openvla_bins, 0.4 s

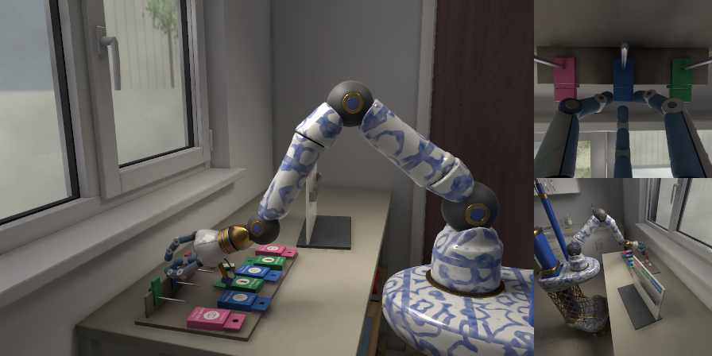R -227 200 1040, -87 36 34, -44 -27 -86, 23, tips 0 -24 147, 22 12 147, -9 5 147. Base. Camera 1351, -2 -98 -21

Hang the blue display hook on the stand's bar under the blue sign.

128 128 128 128 128 128 10 128 132 127 123 125 126 128 128 128 128 128 128
